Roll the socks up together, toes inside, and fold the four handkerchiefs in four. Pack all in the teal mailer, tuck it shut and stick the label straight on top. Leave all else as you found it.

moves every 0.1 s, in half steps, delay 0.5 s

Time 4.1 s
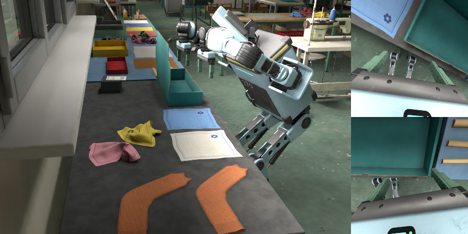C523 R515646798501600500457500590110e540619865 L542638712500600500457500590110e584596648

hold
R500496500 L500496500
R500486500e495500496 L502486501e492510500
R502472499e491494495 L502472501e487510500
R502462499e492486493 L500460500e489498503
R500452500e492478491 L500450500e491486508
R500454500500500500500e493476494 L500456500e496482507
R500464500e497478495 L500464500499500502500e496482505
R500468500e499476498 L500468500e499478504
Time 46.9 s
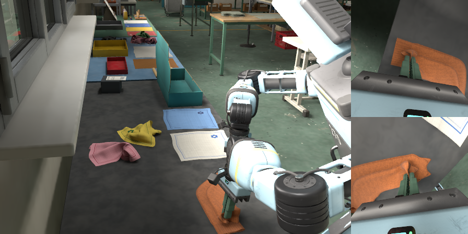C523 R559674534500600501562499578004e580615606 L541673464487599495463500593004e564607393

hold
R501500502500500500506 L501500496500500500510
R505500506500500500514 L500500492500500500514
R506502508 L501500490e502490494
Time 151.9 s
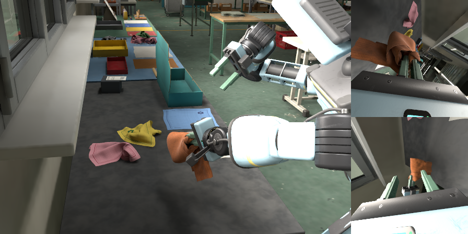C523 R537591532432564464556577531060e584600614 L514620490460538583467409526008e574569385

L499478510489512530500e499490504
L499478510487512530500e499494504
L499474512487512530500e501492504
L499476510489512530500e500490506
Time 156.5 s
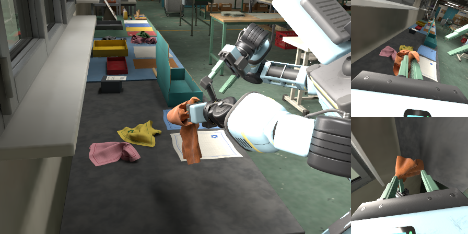C523 R535596533441568457564572527060e585603615 L514599500459525588590496543008e573571385

R488536507481492472500 L511490512502504501500
R488536507481492472503 L512490510502506501500
R488534507483492474500 L510488509501506502500
R490534507483492474500 L509488511501504502500
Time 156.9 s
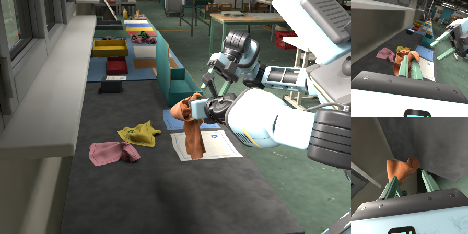C523 R532605534460572443577560522063e588612616 L517597502462523590592497539008e573568387

R490534507481490474500 L509488511501504502500
R488534507481492474500 L509490511502506501500
R488534507483492474500 L509488511504506501500
R490532507483492474503 L509488511501504502500
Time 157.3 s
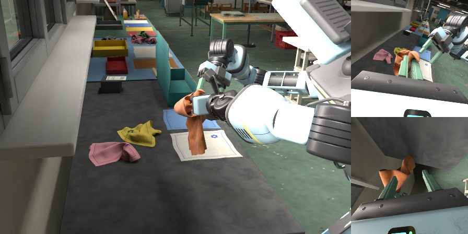C523 R530612536479569431587546519066e589618615 L519594505466522591593498536008e573566388

R488532507481492472500 L510490509501504502500
R488532507481492472500 L512490510501504502500
R488534507483492474500 L509490511502506501500
R488532507483492474500 L509488511502506501500
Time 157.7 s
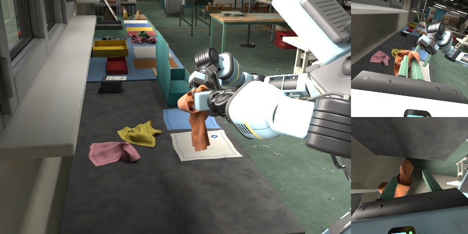C523 R528618537495562422593532519066e589622613 L521592507468521593594498533008e573565389

R489530509483492474500 L509488511501504502500
R490528507484492475500 L510490509501504502500
R493518504490496485500
L502498501
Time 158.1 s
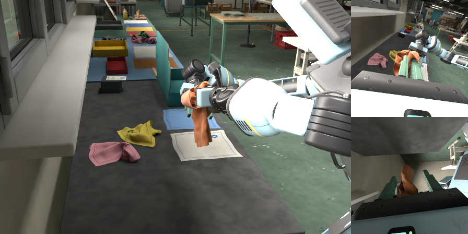C523 R525625539512549414596515522069e586627608 L523590509471519594595499530008e572564390

R500500500500500500500 L502500501
hold
hold
R500500500
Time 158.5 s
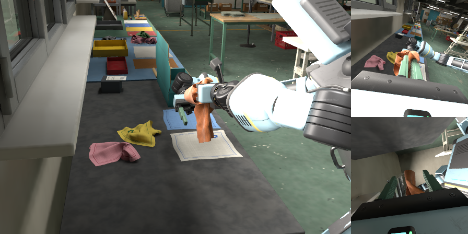C523 R522631541525535410596500527069e583630602 L525588511474518595596500527008e572562392

hold
hold
hold
hold
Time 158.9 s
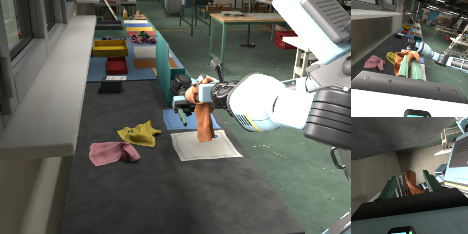C523 R522631541525534409596500527069e582630601 L525588511474518595596500527008e572562392

hold
hold
hold
hold
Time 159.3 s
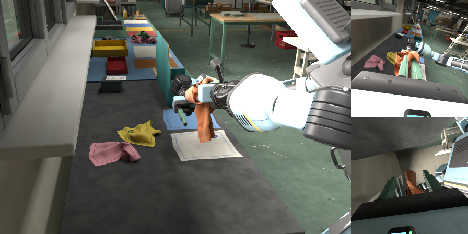C523 R522631541525534409596500527069e582630601 L525588511474518595596500527008e572562392

hold
R503498482488500497503
R509494463479500494505e505522491
R511494455475500493500
R510492457475500493503
R510492457473500492500
R510494457473500492503
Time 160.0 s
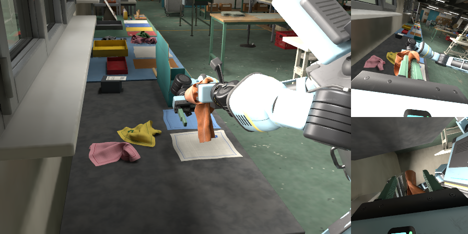C523 R522631541525534409596500527069e582630601 L525588511474518595596500527008e572562392

R510494457474500495500
R510492457476500495500
R510494459485500496500
R509496461
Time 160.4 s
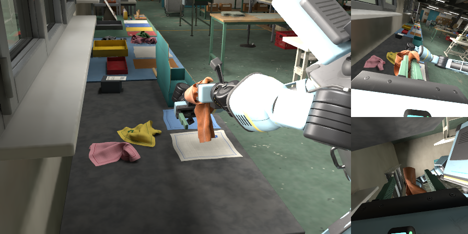C523 R525630531527514405596499527077e584638597 L525588511474518595596500527008e572562392

R509496461
R509498461
R509496461
R507496462
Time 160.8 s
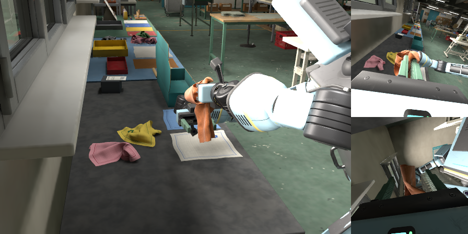C523 R527628522527496404596500527080e586644591 L525588511474518595596500527008e572562392

R507496462
R509496461
R509496461
R508496465
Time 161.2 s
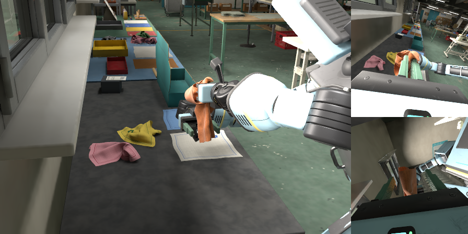C523 R528628514527495404596500527080e586646589 L525588511474518595596500527008e572562392

R504498478
hold
R500500500
hold
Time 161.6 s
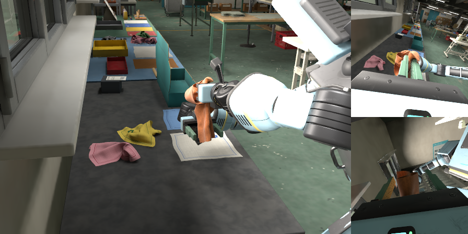C523 R531627505527495404596500527080e585647585 L525588511474518595596500527008e572562392

hold
hold
hold
hold
